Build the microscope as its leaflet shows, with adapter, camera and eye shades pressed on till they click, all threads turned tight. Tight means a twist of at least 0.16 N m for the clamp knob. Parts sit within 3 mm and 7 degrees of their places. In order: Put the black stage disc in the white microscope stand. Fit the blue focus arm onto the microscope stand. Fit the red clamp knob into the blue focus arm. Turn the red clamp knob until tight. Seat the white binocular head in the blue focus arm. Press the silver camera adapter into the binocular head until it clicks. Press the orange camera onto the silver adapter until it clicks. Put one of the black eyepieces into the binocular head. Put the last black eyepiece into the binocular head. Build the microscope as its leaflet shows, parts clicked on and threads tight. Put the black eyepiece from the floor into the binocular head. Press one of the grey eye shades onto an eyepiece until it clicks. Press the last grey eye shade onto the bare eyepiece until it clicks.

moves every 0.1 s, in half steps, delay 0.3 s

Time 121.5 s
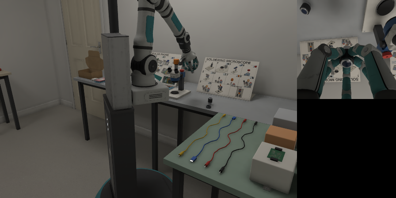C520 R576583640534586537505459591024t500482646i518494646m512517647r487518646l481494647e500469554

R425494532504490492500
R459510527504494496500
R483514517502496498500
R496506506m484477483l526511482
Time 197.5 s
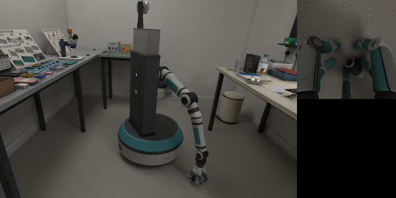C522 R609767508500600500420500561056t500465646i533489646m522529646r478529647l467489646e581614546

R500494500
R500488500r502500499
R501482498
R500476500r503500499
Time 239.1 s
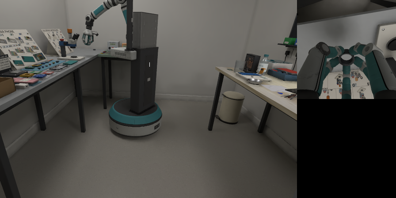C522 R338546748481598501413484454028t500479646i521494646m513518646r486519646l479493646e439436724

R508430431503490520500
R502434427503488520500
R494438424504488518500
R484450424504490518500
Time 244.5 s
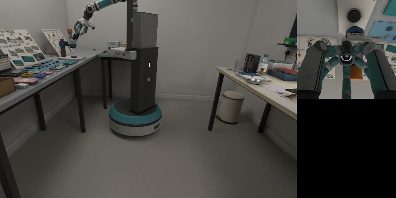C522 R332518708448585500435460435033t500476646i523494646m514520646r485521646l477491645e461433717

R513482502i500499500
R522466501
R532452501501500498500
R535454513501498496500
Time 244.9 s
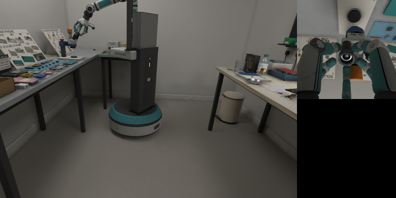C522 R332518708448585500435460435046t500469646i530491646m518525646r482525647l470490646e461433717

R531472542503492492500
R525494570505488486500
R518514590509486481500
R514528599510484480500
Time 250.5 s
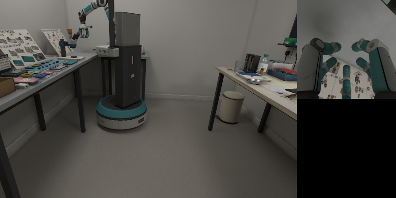C522 R306534819500600500466500406046t500469647i529490646m518525646r482525647l471490646e388442768

R515524595
R515522595
R515524595
R513524594
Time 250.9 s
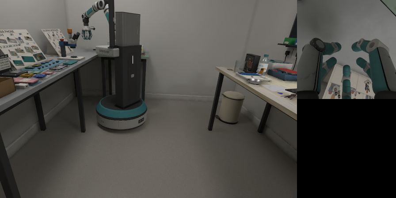C522 R309540842500600499466499406046t500469647i529490646m518525646r482525647l471490646e383448778

R513524594
R513524594
R514528592
R512534585
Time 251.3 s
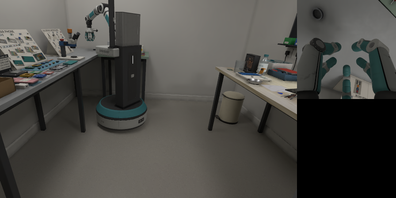C522 R311546863500600499466499406046t500469647i529490646m518525646r482525647l471490646e379457791

R510538574
R508538550
R506532526
R504516508503498500500
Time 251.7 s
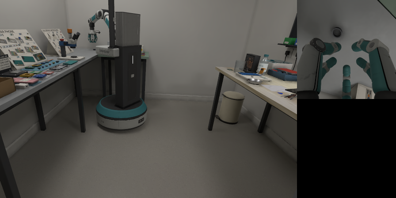C522 R313551881500600499466499406046t500469647i529490646m518525646r482525647l471490646e375471804

hold
R500496497
hold
R500502500
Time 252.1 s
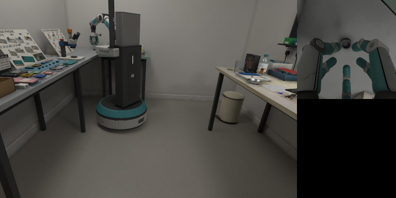C522 R315560891500600500466500406046t500469647i529490646m518525646r482525647l471490646e374479809

R500512500
R498524499
R498540499500502500500
R498552499
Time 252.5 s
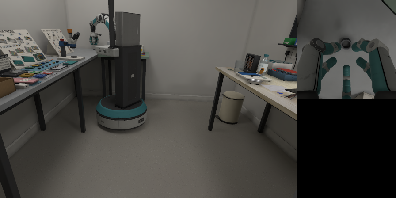C522 R315560891500600500467500406046t500469647i529490646m518525646r482525647l471490646e374479809

R501554498
R501548498
R501538498
R501524498
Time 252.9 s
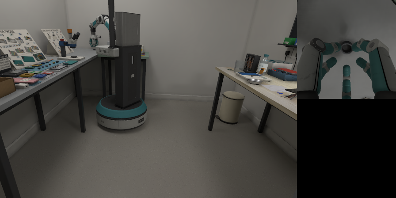C522 R314568891500600500466500406046t500469647i529490646m518525646r482525647l471490646e373483811

R503508500
hold
R501498498
hold
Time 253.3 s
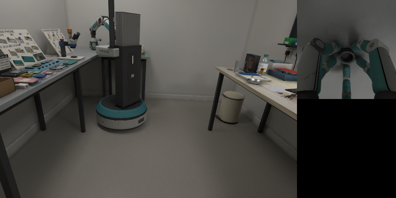C522 R314577891500600500466500406046t500469647i529490646m518525646r482525647l471490646e372486812

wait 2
Rt500503500i498501500m499498500r502497500l503502500
Rt500505500i496501500m498497500r503496500l504502500
Rt500505500m498497500r503496500l504502500
Rt500505500i496501500m498497500r503496500l505502500
Rt500505500i496501500m498497500r503496500l505501500
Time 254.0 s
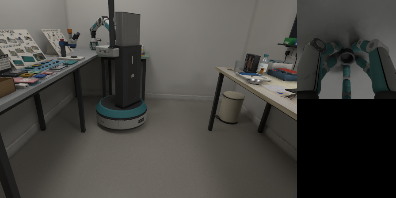C522 R314577891500600500466500406043t500470647i529491646m518524646r483524647l472491647e372486812

Rt500505500i496501500m498497500r503496500l505501500
Rt500505500i496501500m497497500r503496500l505502500
Rt500501499i500501500m500499500r501498499l501500499
Rt500506497i492503496m495493496r506491495l509503496
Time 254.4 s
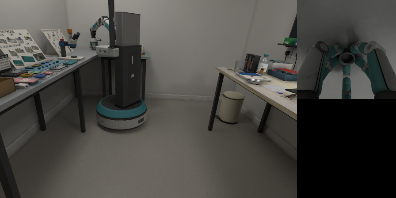C522 R314577891500600500466500406033t500477647i524492646m515521646r486519647l478493647e372486812

Rt500512493i484505491m490486491r511485490l517505490
Rt500517491i478507487m487482487r514480486l522507487
Ri479507488m487483488
R503488500t500515492l520507488
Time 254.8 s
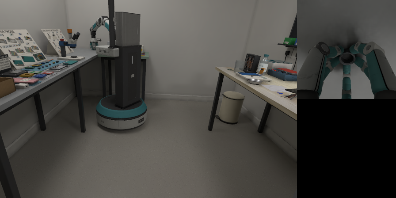C522 R314577891500600500466500406030t500478647i523493646m514520646r487518647l480493646e372486812

R503472500i480507489m488483489r512481487
R502454494500500503500
R499440484499502504500
R499434467499504504500
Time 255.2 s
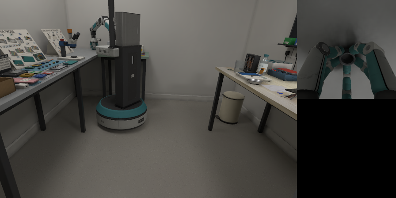C522 R314577891500600500466500406028t500479646i522492645m514519645r488518646l481493646e372485812

R498438449500506507500
R496446430501508513500
R494456414498508516500
R492464405497510518500
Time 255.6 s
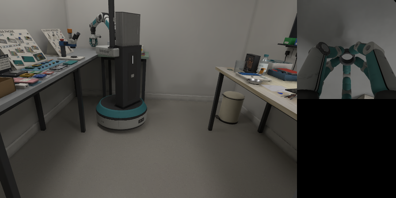C522 R313564886497600500464499407028t500479646i522492645m514519645r488518646l481493646e374477808

R494472404497512518500
R495476402497510518500
R495478402497510518500
R494478404497510518500
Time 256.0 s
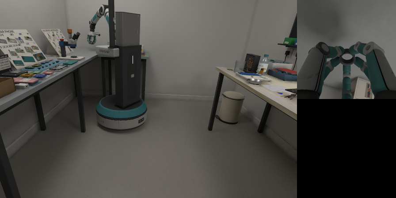C522 R312556870486599500459494409028t500479646i522492645m514519645r488518646l481493646e381458795

R494478404495510516500
R495478405494510518500
R495476402494510518500i481508489l519508488
R495476402494510518500
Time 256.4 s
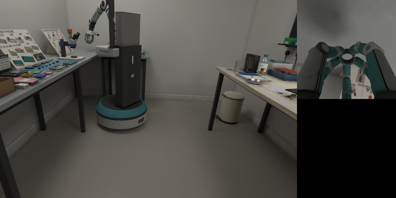C522 R310551848473596500453487413028t500479646i522492645m514519645r488518646l481493646e389446780

R494478404494510518500
R496480408495510516500
R495480412494508515500
R496482428495506514500
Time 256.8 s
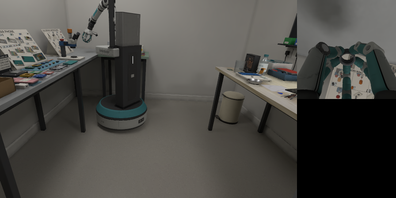C522 R308546827461592500448478418028t500479646i522493645m514519645r488518646l480493646e398438767

R498486449496504509500
R501492471498502506500
R501496488498502503500
hold
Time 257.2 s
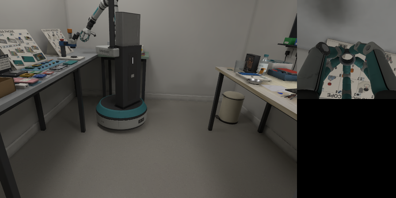C522 R306542807449586500446468422028t500479646i522493645m514519645r488518646l480493646e407434756

hold
hold
B496500500
B486499500
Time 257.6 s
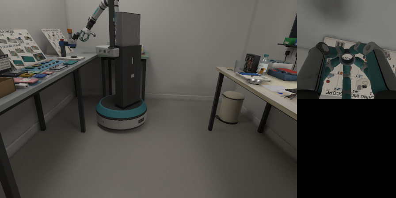C522 R306541804448585500445466423028t500479646i522493645m514519645r488518646l480493646e409434754

B471499500
B457498500
Rm489482489r512480487l519508488 B447498500
B442498500
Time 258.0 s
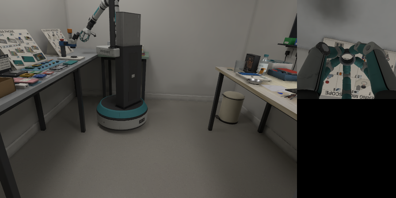C522 R307542803448586499445466423028t500479646i522493645m514519645r488518646l480493646e411434753

B443498499
B448498499
B457498500
B470498500
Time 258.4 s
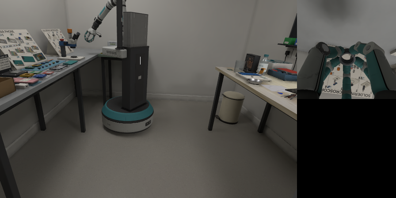C522 R329541788448585500445466423028t500479646i522493645m514519645r488518646l480493646e429434740

B485499500
hold
hold
hold
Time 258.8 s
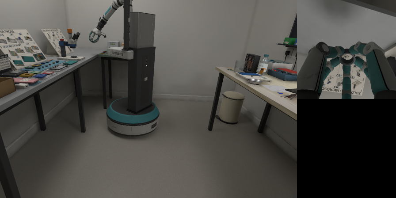C522 R343541779448585500445466423028t500479646i522493645m514519645r488518646l480493646e445434730

hold
hold
hold
hold
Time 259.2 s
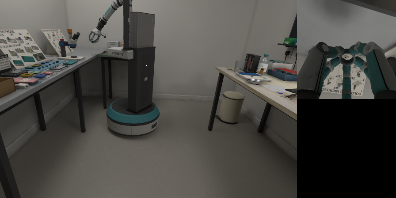C522 R342541780448585500445466424028t500479646i522493645m514519645r488518646l480493646e445434730

R501496498
R502490484
R502480467
R503468442
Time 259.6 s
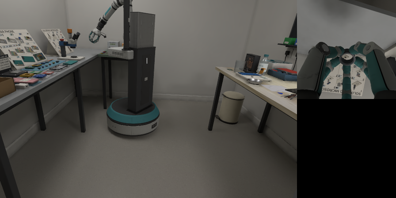C522 R343541779448585500445466424028t500479646i522493645m514519645r488518646l480493646e446434730

R501458424
R499452413
R499450410
R501450411
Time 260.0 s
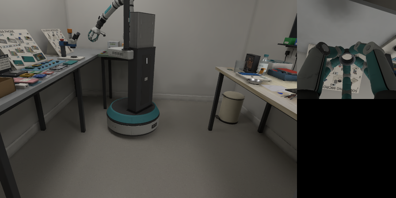C522 R342536770448585500445466424028t500479646i522493645m514519645r488518646l480493646e450433726

R501450411
R499450410
R499450410
R497452409
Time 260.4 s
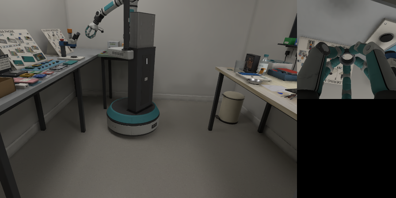C522 R342526750448585500445467423028t500479646i522493645m514519645r488518646l480493646e462433719

R497456409i481509489r511479487
R497460406
R495464405
R494476404
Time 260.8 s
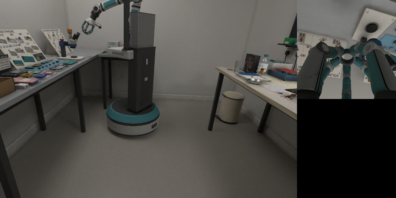C522 R341515730448585500445467423028t500479646i522493645m514519645r488518646l480493646e471434720

R489486403
R484502407
R480516419
R479524447
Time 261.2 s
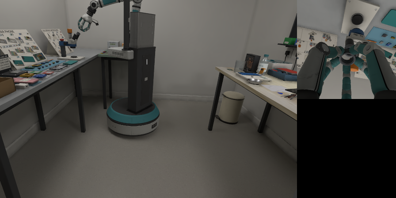C522 R340509708448585500445467423028t500479646i522493645m514519645r487518646l480493646e472434723

R483526475
R490516493
hold
hold
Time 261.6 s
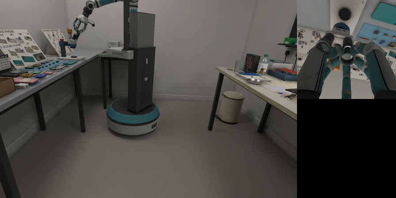C522 R336512694448585500445467423028t500479646i522493645m514519645r487518646l480493646e463433723

R503498502500498500500
hold
hold
hold
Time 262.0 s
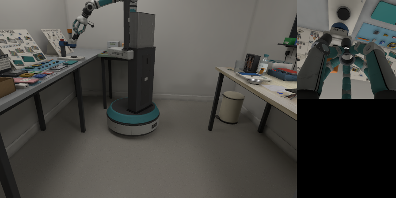C522 R335514693448585500445466423028t500479646i522493645m514519645r487518646l480493646e461433723

hold
R500498503
hold
R500498503
hold
Ri481507489r512480486
hold
R500500503t500524485i470511479m482474480r519471476l530511478
R499504504t500531477i461514467m476466468r524464463l539514466
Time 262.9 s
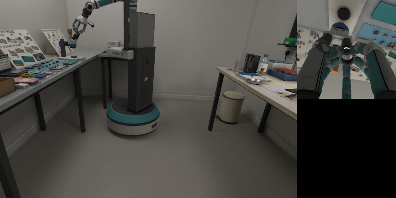C522 R334514693448585499446466423028t500479646i522493645m514519645r487518646l480493646e461433723

R499508504t500532477i460514466m476466467r524463462l539514465
R498508503m476465467l539515465
R496508502
R494508501
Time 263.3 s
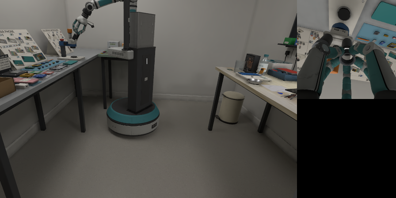C522 R334515693448585499446466423027t500480645i521493645m513519645r488518646l481493645e460433723

R496508502
R496508502
R496508502
R496508502
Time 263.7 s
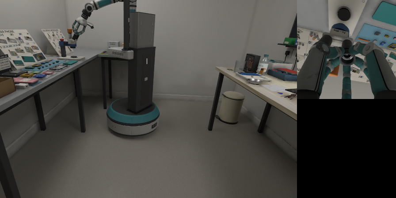C522 R333517693448585499446466423027t500480645i521493645m513519645r488518646l481494645e459433722

R493512502
R492516501
R490518503
R488522503m475466466r525464463l539513465
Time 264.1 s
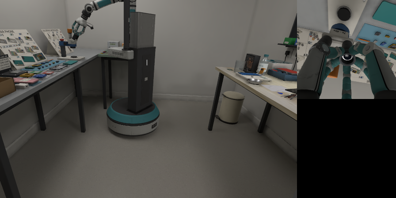C522 R332518693448585499446466423027t500480645i521493645m513519645r488518646l481494645e457433722

R486526505
R485528504
R498502503
hold
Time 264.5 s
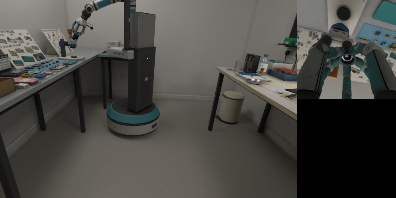C522 R332518693447585499446466423027t500480645i521493645m513519645r488518646l482494645e457433721

hold
hold
hold
hold
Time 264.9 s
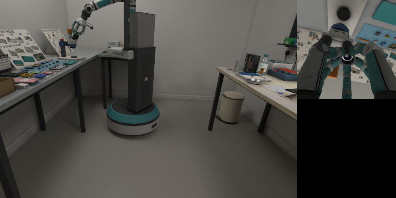C522 R332518693448585499446466423027t500480645i521493645m513519645r489518646l482494645e457433722

R500500503
hold
hold
hold
R502498501
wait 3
Rt500525484i466511475m479470475r521469473l533511474
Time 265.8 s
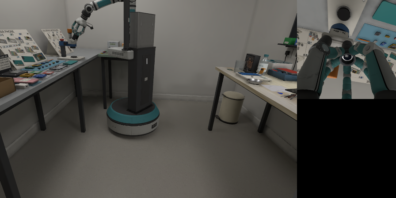C522 R332518693448585499446466423027t500480645i521493645m513519645r489518646l482494645e457433722

R500502503t500510495i485505493m491487493r509487492l514505492
R499504504t500499500i499500500m499500500r500500501l501500500
Ri500500499m500501500r500501500l500500499
Ri500500499l500500499
Rt500500499i500500499m500500499r500500499l500500499
Rt500498500i501499500m501501499r499501499l498499500
Rt500492500i506498500m503505499r495505499l492497500
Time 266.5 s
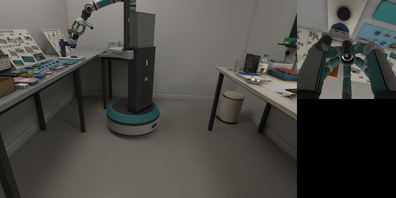C522 R332518693448585499446466423031t500478646i523492646m515521646r488520647l480493646e457433722

R500502503t500487501i512496501m507509500r491509500l487496501
Rt500486501i513496501m509511501r491510501l487496502
Rt500488501i512496501m508510501r492509501l487496501
Rt500489501i511497501m507509501r493509501l488496501
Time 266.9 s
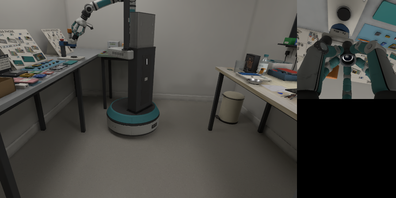C522 R332519693448585499446466423036t500475645i525492645m516523645r486522646l477492645e457433722

Rt500490500i510497500m506508500r494508500l489497500
Rt500493500i506498500m504505500l493498500
Ri503499500m501502500
hold
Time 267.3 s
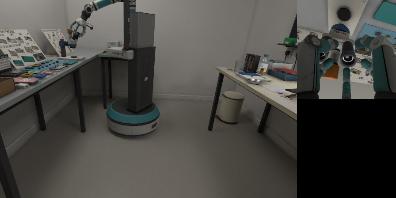C522 R332519693448585499446466423067t500459647i540487647m525535646r476533647l462487646e457433722

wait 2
R503498502
R509486501
R519472501
R529456501
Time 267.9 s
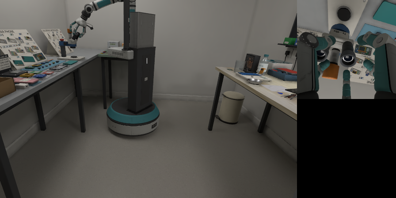C522 R332519693448585499446466423080t500452647i545485647m528539646r472539646l455485646e457433722

R534446505
R531444515
R524448532
R511460560
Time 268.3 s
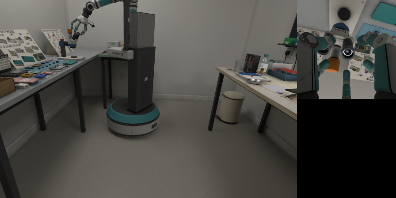C522 R336512694448585499446466423080t500452647i545485647m528539646r472539646l455485646e462433723

R500472584
R493480594
R489484596
R490486592
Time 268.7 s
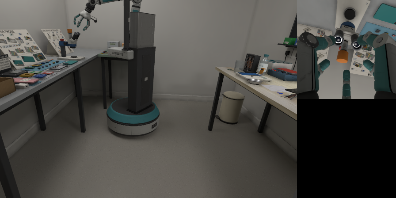C522 R340502703448585499446466423080t500452647i545485647m528539646r472539646l455485646e471434725

R490488585
R493490564
R495494544
R498496523
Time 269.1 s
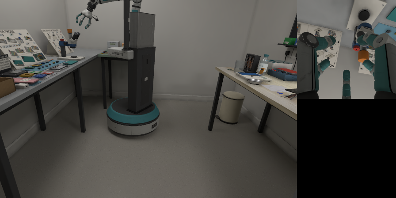C522 R337499723448585499446466423080t500452647i545485647m528539646r472539646l455485646e472434721

hold
hold
hold
hold
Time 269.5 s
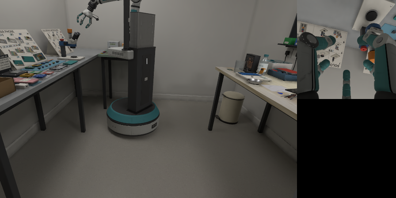C522 R336498731448585499446466423080t500452647i545485647m528539646r472539646l455485646e469433720

hold
hold
hold
hold
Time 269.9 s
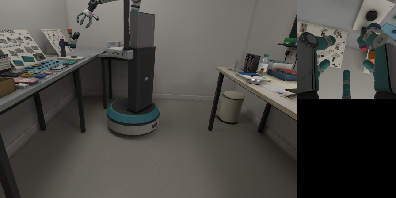C522 R336498731448585499446466423080t500452647i545485647m528539646r472539646l455485646e469434720

hold
hold
hold
hold
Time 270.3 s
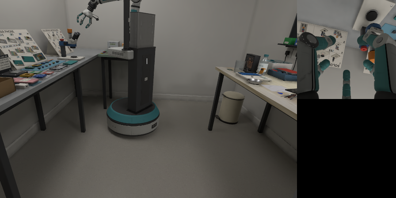C522 R336498731448585499446466423080t500452647i545485647m528539646r472539646l455485646e469434720

done
